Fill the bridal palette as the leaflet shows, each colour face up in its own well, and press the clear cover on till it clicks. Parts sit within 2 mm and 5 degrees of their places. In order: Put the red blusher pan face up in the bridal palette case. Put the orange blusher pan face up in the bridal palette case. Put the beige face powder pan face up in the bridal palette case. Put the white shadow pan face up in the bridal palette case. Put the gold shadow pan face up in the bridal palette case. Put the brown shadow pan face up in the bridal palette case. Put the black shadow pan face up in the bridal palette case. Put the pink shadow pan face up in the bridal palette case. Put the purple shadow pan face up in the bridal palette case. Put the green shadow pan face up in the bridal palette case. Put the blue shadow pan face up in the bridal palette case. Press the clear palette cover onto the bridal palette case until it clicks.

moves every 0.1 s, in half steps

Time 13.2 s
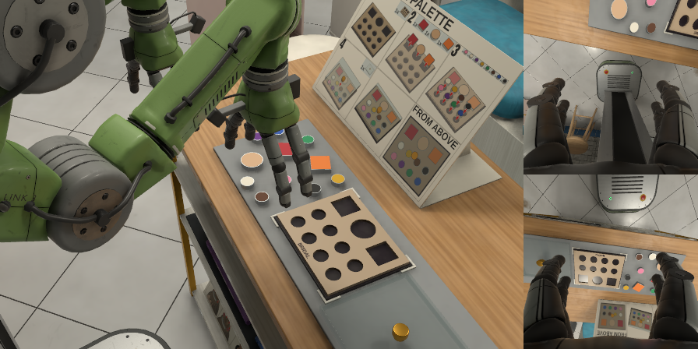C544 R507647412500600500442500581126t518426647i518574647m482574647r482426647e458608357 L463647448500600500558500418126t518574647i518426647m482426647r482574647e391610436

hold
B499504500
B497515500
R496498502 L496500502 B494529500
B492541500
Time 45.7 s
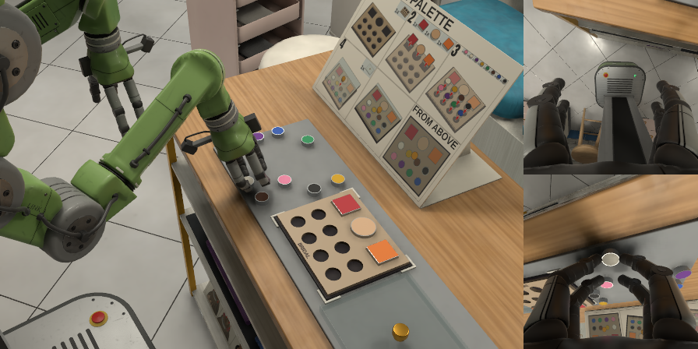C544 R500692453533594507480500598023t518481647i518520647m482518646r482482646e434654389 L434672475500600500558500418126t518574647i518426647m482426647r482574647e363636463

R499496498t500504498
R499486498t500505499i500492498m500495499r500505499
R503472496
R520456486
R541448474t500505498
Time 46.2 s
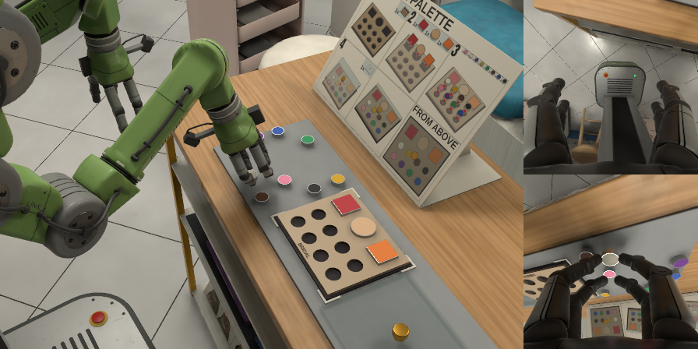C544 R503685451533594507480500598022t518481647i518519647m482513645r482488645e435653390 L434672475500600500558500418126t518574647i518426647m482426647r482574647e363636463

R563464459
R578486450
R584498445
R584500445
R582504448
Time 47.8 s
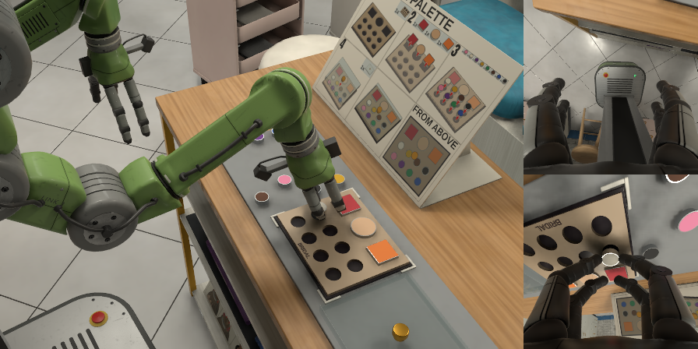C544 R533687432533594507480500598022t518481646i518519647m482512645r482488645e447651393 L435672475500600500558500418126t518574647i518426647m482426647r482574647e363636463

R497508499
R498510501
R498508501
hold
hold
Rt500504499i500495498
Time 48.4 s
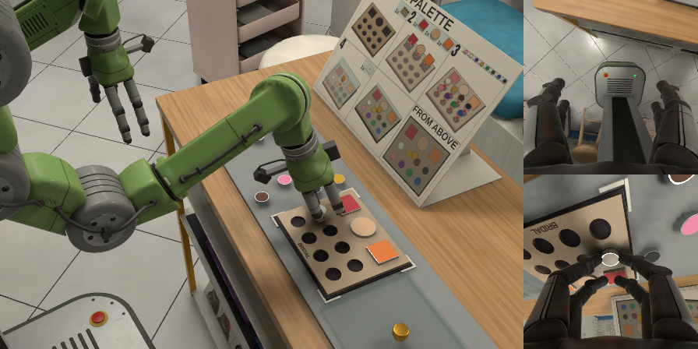C544 R533689432533594507480500598022t518481646i518519647m482512645r482488645e447652393 L435672475500600500558500418126t518574647i518426647m482426647r482574647e363636463

Rt500501500i500498500
Rt500499500i500501500m500501500r500499500
Rt500499500m500502500r500498500
Rt500498500i500502500m500503500r500497500
Rt500498500i500503500m500503500r500497500
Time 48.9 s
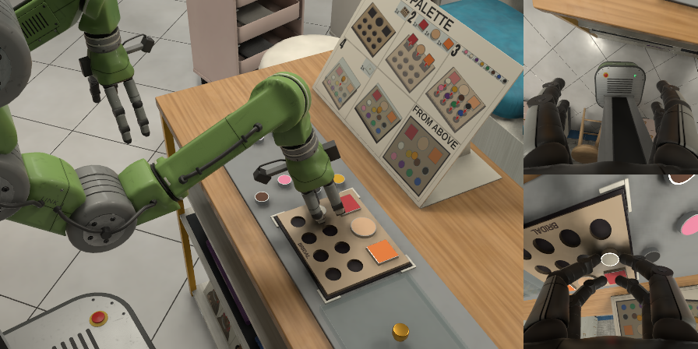C544 R533689432533594507480500598025t518479647i518520647m482514645r482486645e447652393 L435672475500600500558500418126t518574647i518426647m482426647r482574647e363636463

Rt500495500i500506500m500508501r500492501
Rt500494499i500507500m500508501r500491501
Rt500494499i500506500m500507501r500492501
Rt500498500i500505500m500505501r500495501
R499496498t500502501
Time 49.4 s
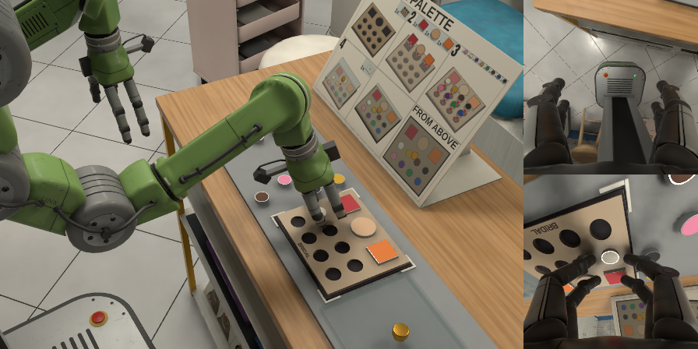C544 R533689432533594507480500598038t518472646i518527646m482524646r482476646e447652393 L435672475500600500558500418126t518574647i518426647m482426647r482574647e363636463

R500482500502502499500
R503466507501510497500t500502500i500499500
R515462537499532498500i500497500
R531470570500554500500
R539486588500566500500
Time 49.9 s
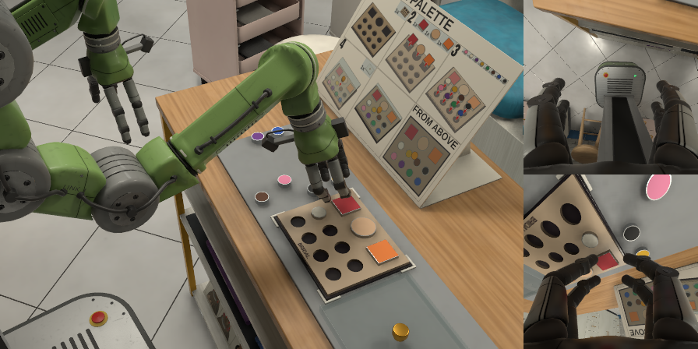C544 R537683441534594497508500600034t518475647i518525646m482524646r482476646e454648399 L434672475500600500558500418126t518574647i518426647m482426647r482574647e363636463

R539500588500566500500
R525512563500550500500
R511520532502530499500
R501518511502514499500
R498508501
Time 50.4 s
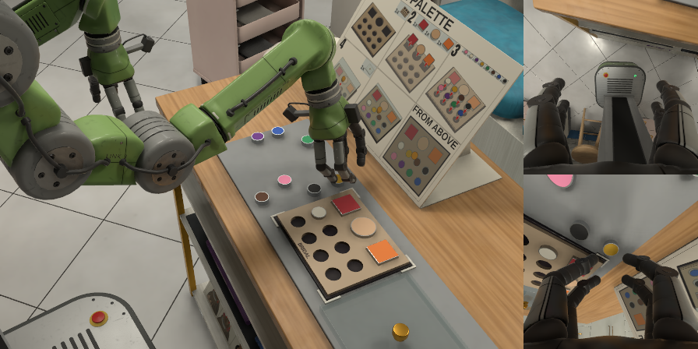C544 R542686453531594486540500591034t518475647i518525646m482524646r482476646e465643413 L434672475500600500558500418126t518574647i518426647m482426647r482574647e363636463

hold
hold
hold
R500514500
R500526500
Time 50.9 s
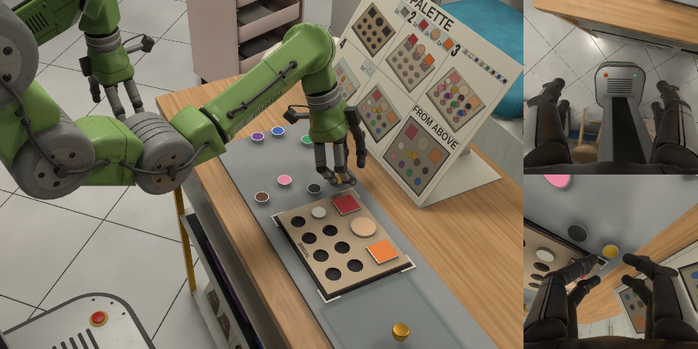C544 R543689453531594486540500592034t518475647i518525646m482524646r482476646e465643413 L435672475500600500558500418126t518574647i518426647m482426647r482574647e363636463

R500526500
R500518500
hold
hold
hold
hold
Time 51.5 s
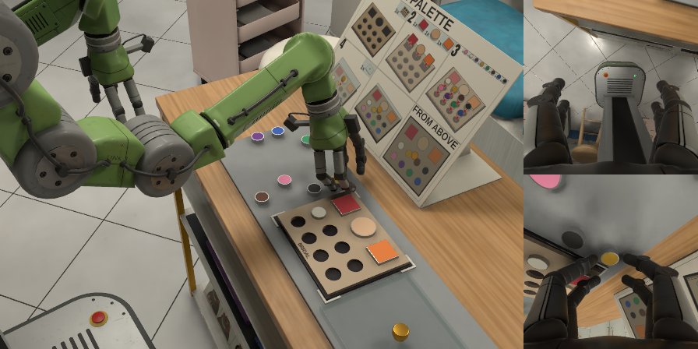C544 R543692453531594486540500592034t518475647i518525646m482524646r482476646e465644413 L435672475500600500558500418126t518574647i518426647m482426647r482574647e363636463

Rt500505500i500496500m500496500r500504500
hold
Rt500505500i500496500m500495500r500504500
Rt500505500i500496500m500495500r500504500
Ri500496500m500496500r500504500
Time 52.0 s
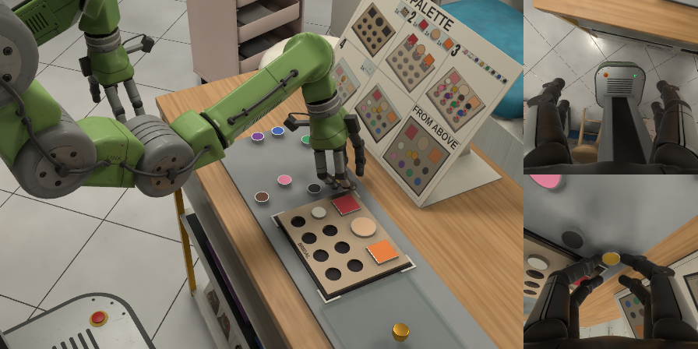C544 R543692453531594486540500592024t518481647i518521646m482519646r482481646e465644413 L435672475500600500558500418126t518574647i518426647m482426647r482574647e363636463

Rt500501500i500499500m500499500r500501500
Rt500504498i500494498m500496498r500504498
Ri500493498m500495498r500505498
R499490498t500506498i500492498m500494498r500505498
R499474498t500505499
R496460482m500498500r500502500
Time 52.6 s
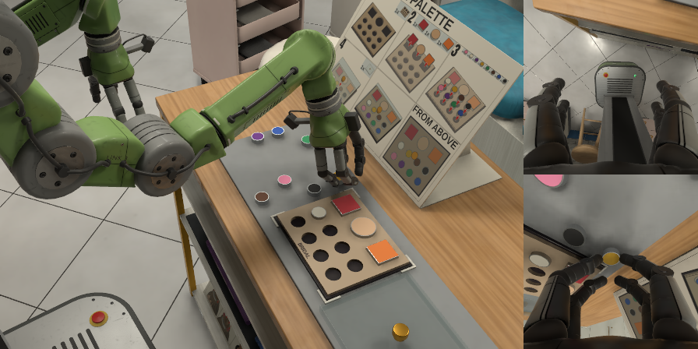C544 R543690453531594486540500592022t518482646i518520646m482512644r482487644e465644413 L435672475500600500558500418126t518574647i518426647m482426647r482574647e363636463

R490452451
R485458421
R482478400
R482496391
R482506391
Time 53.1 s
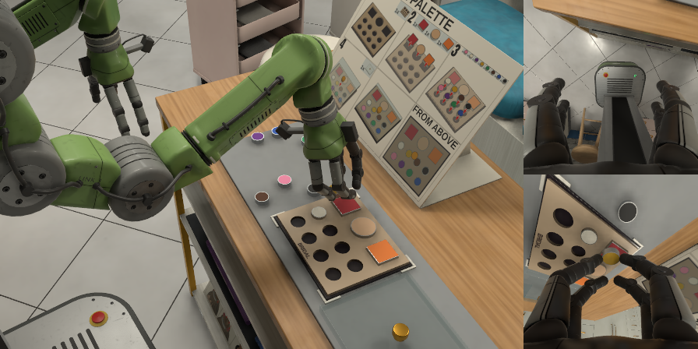C544 R539682433532594487540499592022t518482647i518520646m482512645r482488644e458647401 L434672475500600500558500418126t518574647i518426647m482426647r482574647e363636463

R486516414
R491526449
R495526476
R498514492
R499504498
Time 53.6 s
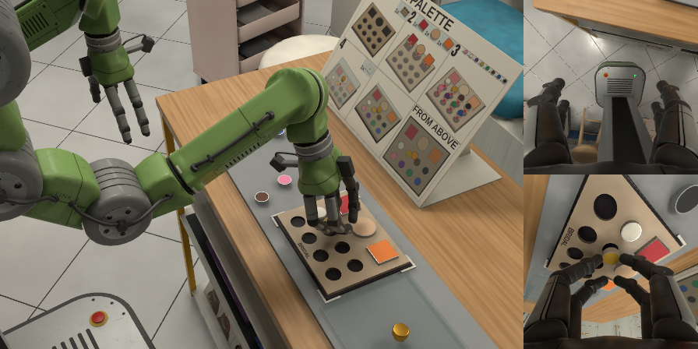C544 R537687420531594487540500592022t518482647i518520646m482512645r482488644e452651395 L435672475500600500558500418126t518574647i518426647m482426647r482574647e363636463

Re495492498
R497500499
hold
hold
hold
R497502499
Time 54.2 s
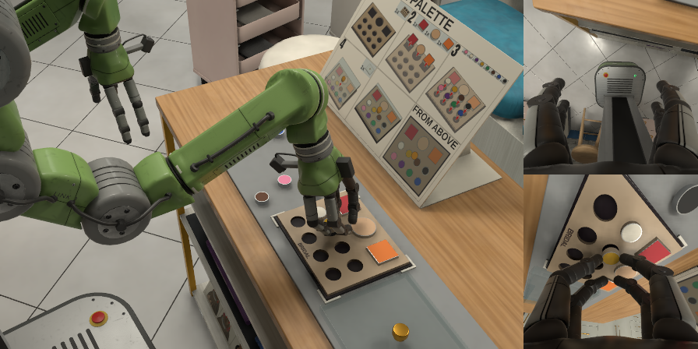C544 R537687420531594486540500592022t518482647i518520646m482512645r482488644e452650395 L435672475500600500558500418126t518574647i518426647m482426647r482574647e363636463

R496506497
R496508497
R499508498
hold
hold
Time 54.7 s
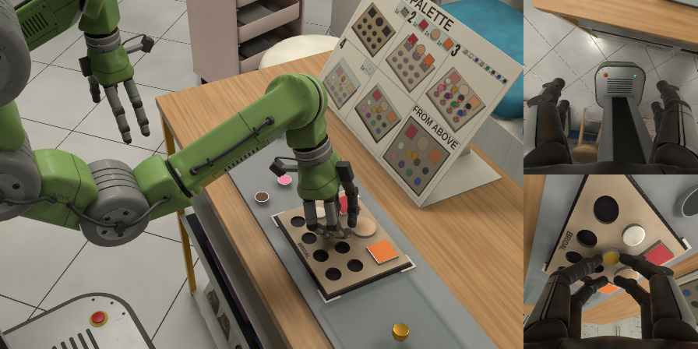C544 R537689420531594486540500592022t518482647i518520646m482512645r482488644e451651395 L435672475500600500558500418126t518574647i518426647m482426647r482574647e363636463

hold
Rt500503499i500496499
Rt500501500i500499500
Rt500499500i500501500m500501500r500499500
Rt500498500i500502500m500502500r500498500
Rt500497500i500502500m500503500r500497500
Rt500497500i500503500m500504500r500496500
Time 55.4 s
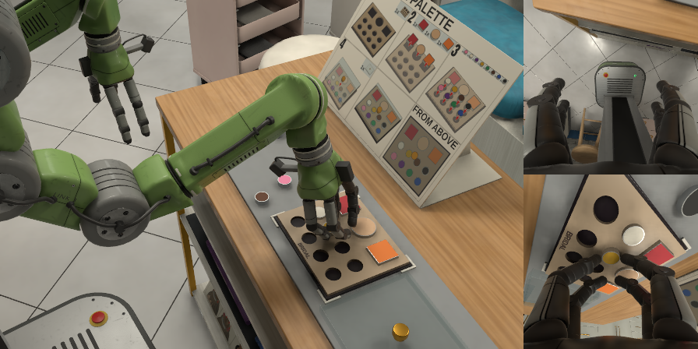C544 R537689420531594486540500592026t518479647i518522647m482514645r482486644e451651395 L435672475500600500558500418126t518574647i518426647m482426647r482574647e363636463

Rt500494500i500507500m500509501r500492501
Rt500494500i500507500m500509502r500491502
Rt500495500i500507500m500508502
Rt500499500r500495501
R497490499t500501500
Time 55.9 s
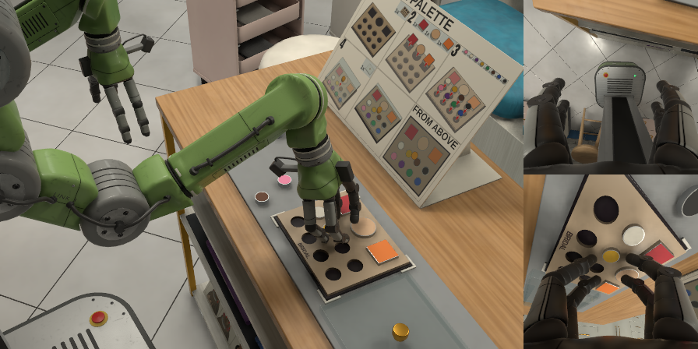C544 R537689420531594486540500592040t518473647i518530647m482524647r482476646e451651395 L435672475500600500558500418126t518574647i518426647m482426647r482574647e363636463

R496476500
R479464512i500498500m500501500
R447466534i500495500
R422474550
R410488558
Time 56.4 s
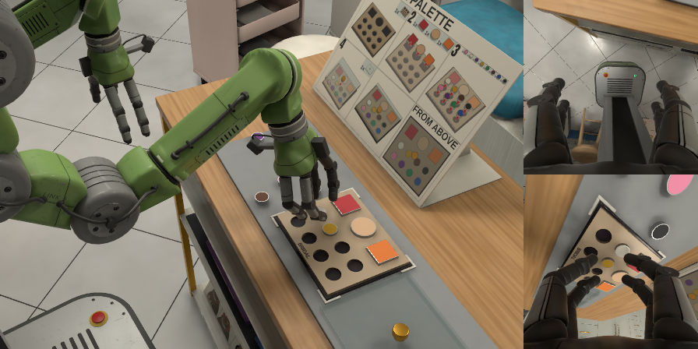C544 R525682428532594486540500592036t518474647i518526646m482525647r482475646e447650395 L435672475500600500558500418126t518574647i518426647m482426647r482574647e363636463

R406498560
R406504560
R426512548
R454522528
R477524513
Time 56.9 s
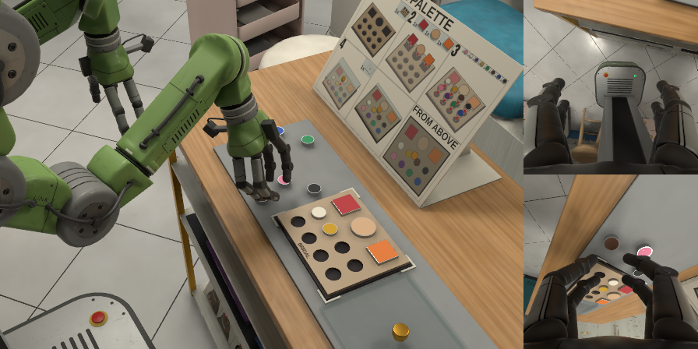C544 R507685440532594486540500592035t518474647i518525646m482525647r482475646e439651394 L434672475500600500558500418126t518574647i518426647m482426647r482574647e363636463

R491514504
R498504501
hold
hold
R497514499
R498528501
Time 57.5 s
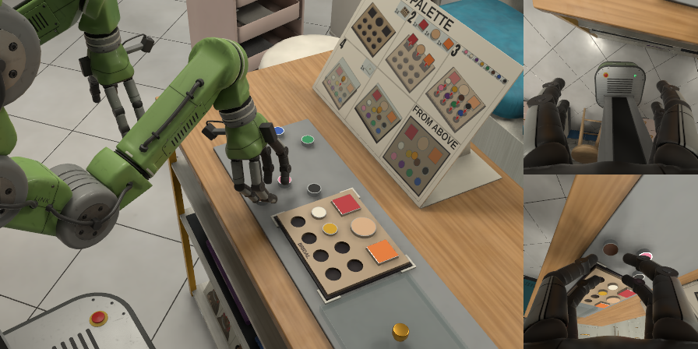C544 R507688440531594486540500592035t518474647i518525646m482525647r482475646e439652394 L434672475500600500558500418126t518574647i518426647m482426647r482574647e363636463

R498526501
R498516501
R499508498
hold
hold
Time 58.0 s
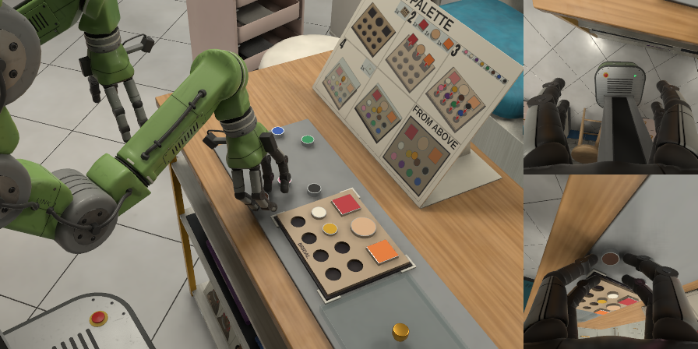C544 R507692440531594486540500592035t518474647i518525646m482525647r482475646e438653393 L435672475500600500558500418126t518574647i518426647m482426647r482574647e363636463

hold
Rt500506500i500495500m500495500r500504500
hold
Rt500506500i500495500m500495500r500504500
Rt500505500i500495500m500495500r500504500
Ri500495500r500504500
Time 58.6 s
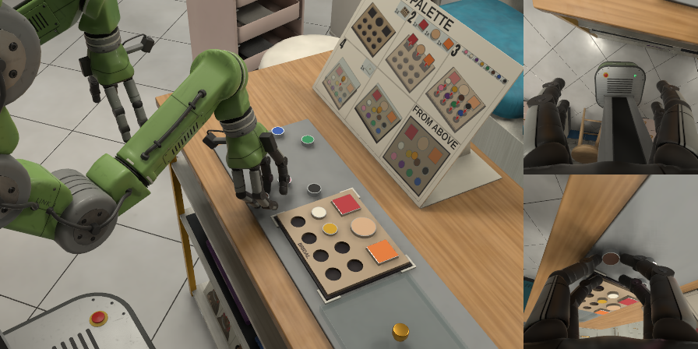C544 R507692440531594486540500592024t518481647i518521647m482519647r482480646e438653393 L435672475500600500558500418126t518574647i518426647m482426647r482574647e363636463

Rt500502499i500497499m500498499r500502500
Rt500505497i500493497m500494497r500505498
Rm500495498
R498490501t500507498i500492498m500495499r500505498
R500474500t500506499
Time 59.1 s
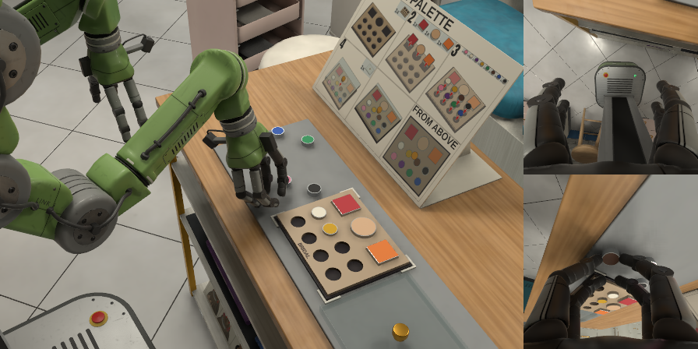C544 R507691440531594486540500592022t518482646i518520646m482513645r482485645e438653393 L435672475500600500558500418126t518574647i518426647m482426647r482574647e363636463

R512460488
R536452468
R559458448
R578478435
R586494429
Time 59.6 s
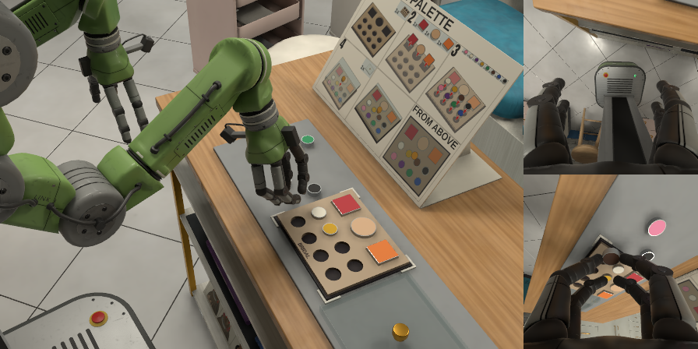C544 R518682431531594487540500592022t518482647i518520647m482511645r482487644e443650394 L434672475500600500558500418126t518574647i518426647m482426647r482574647e363636463

R585500427
R583502428
R582504430
R567512444
R537522467
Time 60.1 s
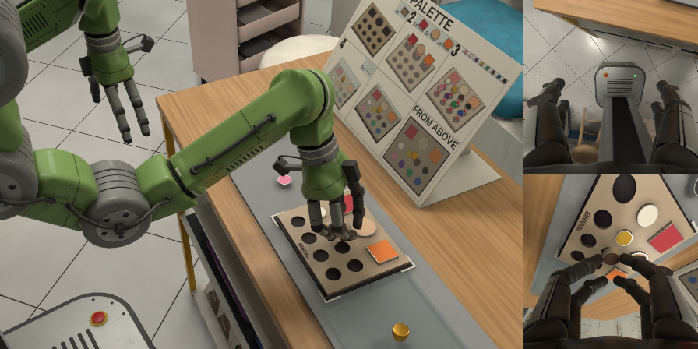C544 R540684413531594487540500592021t518482647i518520647m482511645r482487644e453650393 L435672475500600500558500418126t518574647i518426647m482426647r482574647e363636463

R515524484
R502514495
R498504501
Re493492499
R498500501
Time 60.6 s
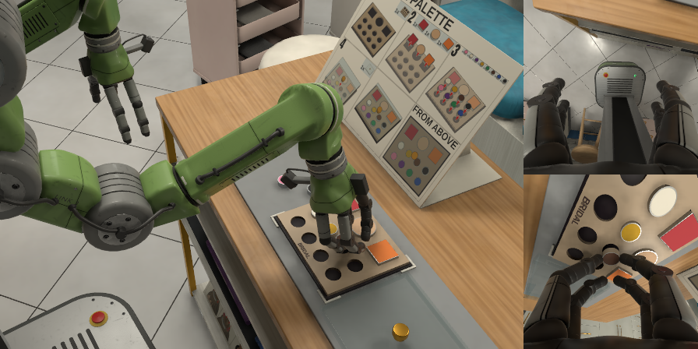C544 R542687411531594486540500592021t518482647i518520647m482511645r482487644e453651393 L434672475500600500558500418126t518574647i518426647m482426647r482574647e363636463

hold
hold
hold
R499502498
R498508496
R498510496
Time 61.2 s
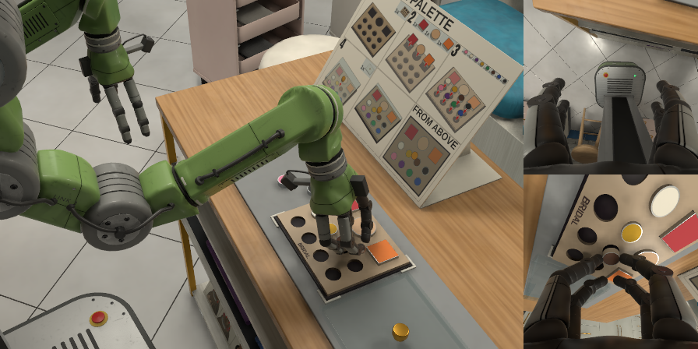C544 R542688410531594486540500592021t518482647i518520647m482511645r482487644e453651393 L435672475500600500558500418126t518574647i518426647m482426647r482574647e363636463

R497508499
hold
R498500501
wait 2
Rt500503499i500496499
Rt501500500i500499500
